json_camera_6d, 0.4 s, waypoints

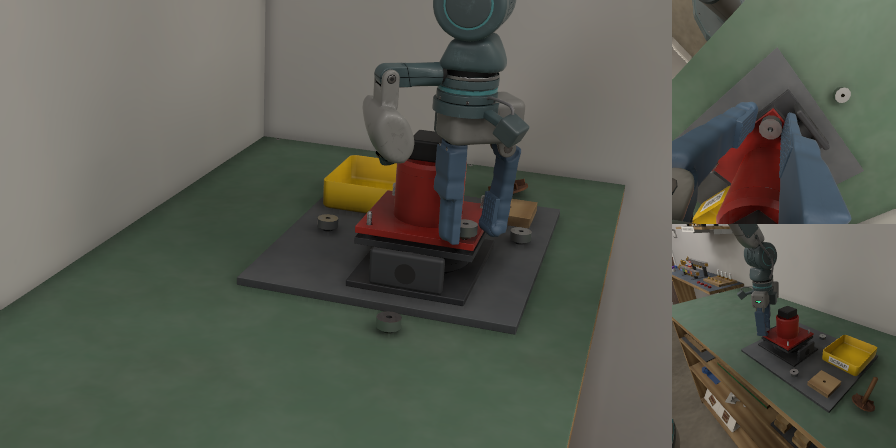R 130 6 1112, -4 93 36, -96 7 -29, 34. Camera 488, 4 -93 -36
{"arm": {"position": [0.130, 0.006, 1.112], "rotation": [0.291, 0.353, -0.889, -0.956, 0.067, -0.286], "gripper": 0.034}}

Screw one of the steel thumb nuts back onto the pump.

{"arm": {"position": [0.141, 0.008, 1.106], "rotation": [0.912, 0.179, -0.368, -0.408, 0.313, -0.858], "gripper": 0.034}}
